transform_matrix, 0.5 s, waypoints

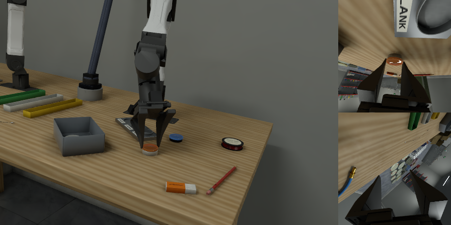R 320 -363 915, 54 54 -64, -13 81 57, 75. L 354 418 824, 40 35 -85, -63 78 3, 41. Camera 1019 670 1119, -92 -29 -28, -33 94 12
right matrix: -0.830 -0.129 0.542 0.320 0.228 0.810 0.541 -0.363 -0.509 0.572 -0.643 0.915; gripper: 0.075
left matrix: -0.671 -0.625 0.399 0.354 -0.516 0.780 0.354 0.418 -0.533 0.031 -0.846 0.824; gripper: 0.041

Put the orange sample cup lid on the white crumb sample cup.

right matrix: -0.830 -0.129 0.543 0.320 0.228 0.810 0.541 -0.363 -0.509 0.572 -0.643 0.915
left matrix: -0.643 -0.626 0.442 0.357 -0.507 0.780 0.367 0.419 -0.575 0.012 -0.818 0.839; gripper: 0.037
